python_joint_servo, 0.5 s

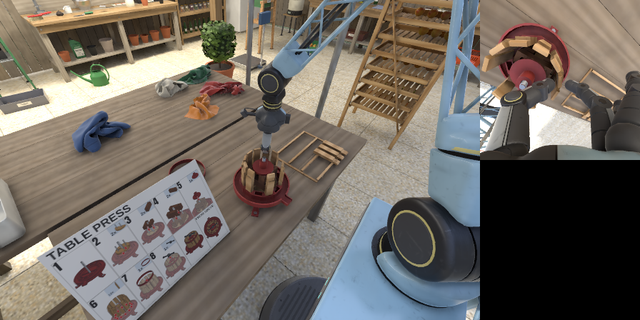R joints 48 26 33 125 -33 33 73, 555 -195 198, 4 -8 -100, 45 -89 9, 18, tips 0 -22 175, 30 119 161, 0 20 178, -30 120 161. Torso joints 554. Camera 219 372 744, 46 -55 -70, -76 -65 2
arm.servo_j([0.840, 0.450, 0.583, 2.186, -0.577, 0.582, 1.277])
arm.gripper.move(0.018)
arm.move_thumb(0.000, -0.022, 0.175)
arm.move_index(0.030, 0.119, 0.161)
arm.move_middle(0.000, 0.020, 0.178)
arm.move_ring(-0.030, 0.120, 0.161)
torso.move(0.554)

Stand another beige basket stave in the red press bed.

arm.servo_j([0.882, 0.425, 0.589, 2.191, -0.545, 0.593, 1.250])
arm.gripper.move(0.034)
arm.move_thumb(0.000, -0.031, 0.175)
arm.move_index(0.030, 0.124, 0.157)
arm.move_middle(0.000, 0.028, 0.178)
arm.move_ring(-0.030, 0.124, 0.157)
